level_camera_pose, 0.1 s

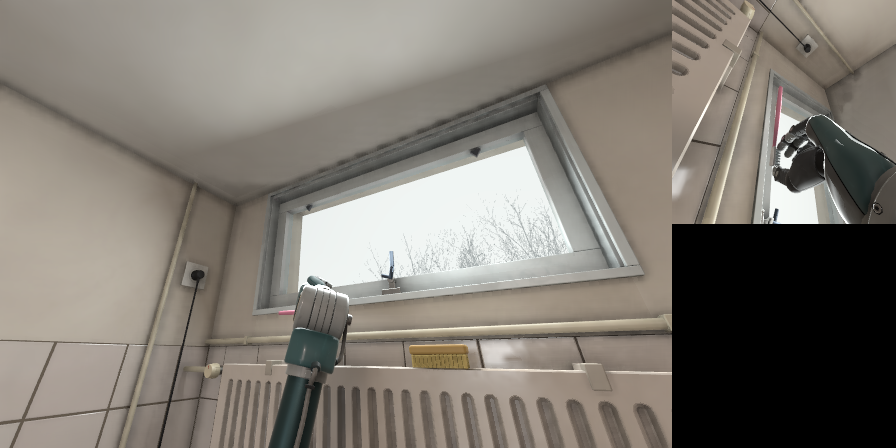R -8 -103 631, 53 -11 84, -81 -35 46, 20, tips 14 30 124, 21 67 126, 4 63 125, -13 59 122, -27 61 110. Camera 1746, 0 -44 90, 100 0 0
R498474408553489584419465546020t500500500i500500500m500500500r500500500l500500500

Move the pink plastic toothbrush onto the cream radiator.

R500486405555490583419467549005t501507498i500491498m500498500r500499500l500499500
